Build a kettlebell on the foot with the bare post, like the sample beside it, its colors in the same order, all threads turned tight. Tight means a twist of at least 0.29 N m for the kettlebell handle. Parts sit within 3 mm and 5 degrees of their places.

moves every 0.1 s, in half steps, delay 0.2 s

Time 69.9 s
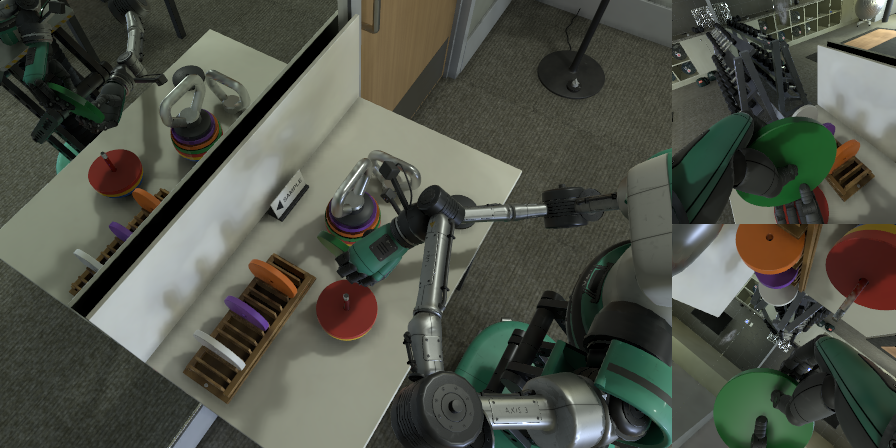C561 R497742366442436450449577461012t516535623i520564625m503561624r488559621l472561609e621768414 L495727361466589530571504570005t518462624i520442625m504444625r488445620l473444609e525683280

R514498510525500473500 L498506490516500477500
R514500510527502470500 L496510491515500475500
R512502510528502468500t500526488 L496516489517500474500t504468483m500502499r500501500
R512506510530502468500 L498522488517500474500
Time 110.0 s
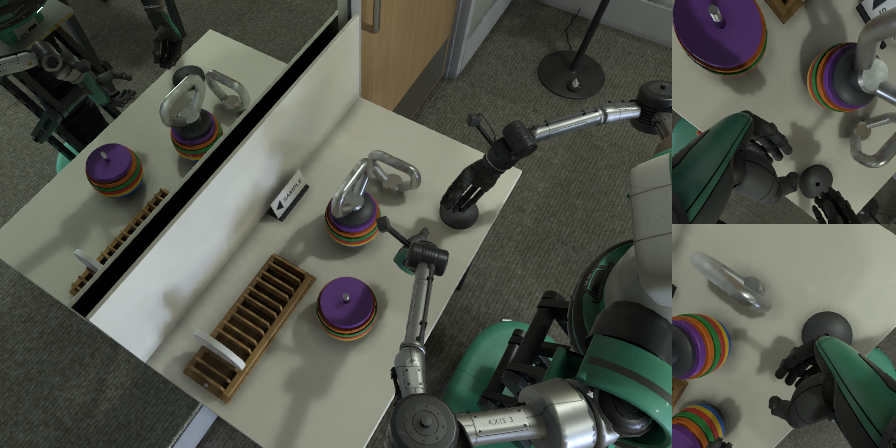C561 R557774419436546439503582558022t515528624i521566626m504565625r487566622l472568609e672730451 L538767395539547579552418523023t515472624i521434625m504434625r488434622l473432610e520702284

R533508524501496504500 L551522545505500503500e498598545
R534506528501494504500 L555520553507500505500e508644541
R537508532501494504500 L558524556507498503500e523652546
R539506533501496504500 L560522560507496503500e537632556
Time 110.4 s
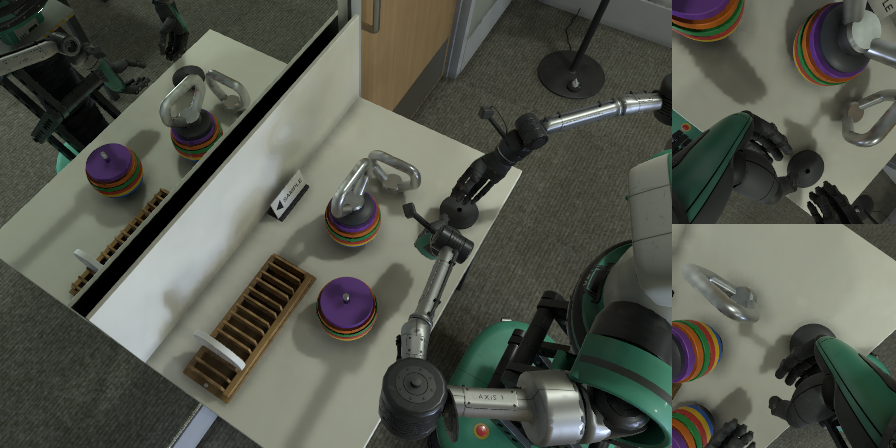C561 R564775424436544437499582558022t515528624i521566626m504565625r487566622l472568609e680722450 L549771405538545580554418520023t515472624i521434625m504434625r488434622l473432610e520718294

R541506535501496504500 L565522563507498503500e547612564
R539506531501494504500 L562518555505498503500e546584560
R534506528 L549512544e540558547
R522502518 L530504527502500502500e524530530
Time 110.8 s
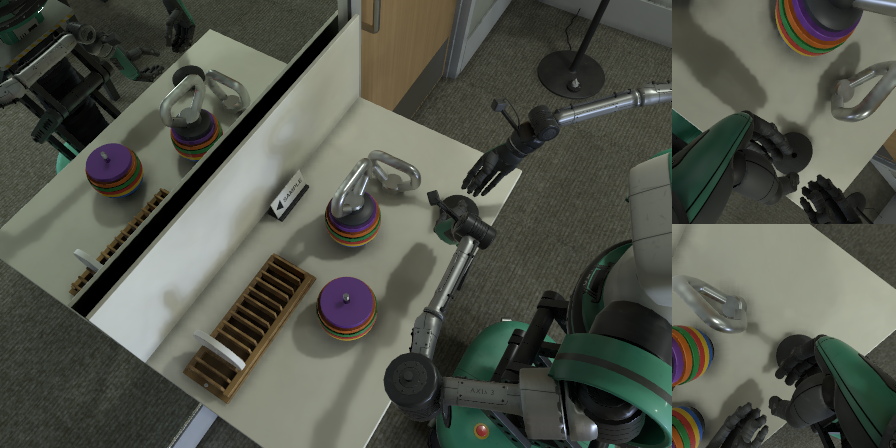C561 R572776431437543435495581558022t515528624i521566626m504565625r487566622l472568609e687713448 L562776418537543583555419518023t515472624i521434625m504434625r488434622l473432610e528741306

R510502508 L512502510502500502500
L502502500
hold
hold
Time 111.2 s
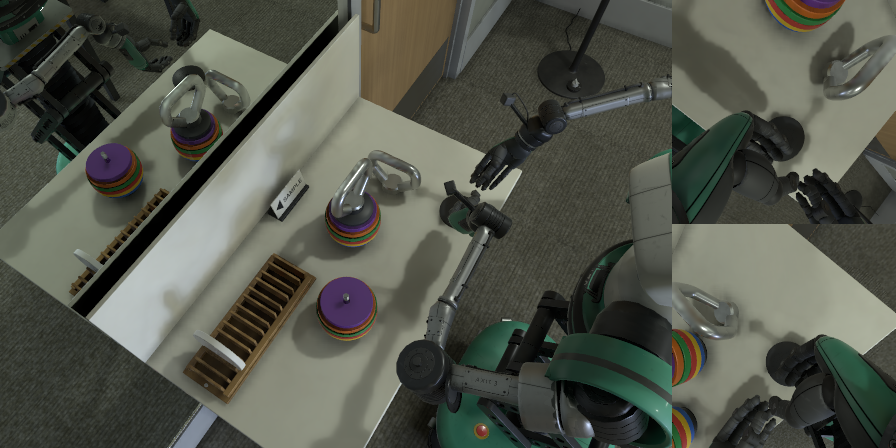C561 R576777434438542434493581558022t515528624i521566626m504565625r487566622l472568609e689710447 L568777422536542583556419517023t515472624i521434625m504434625r488434622l473432610e531745310

Lt506498501i500494501m500499500
Lt530484496i502473500m500483504r499493501l499498500
L500500500t547465484i503450492m500461504r498478503l496489500
Lt542450467i504441479m500433489r497450495l491469494
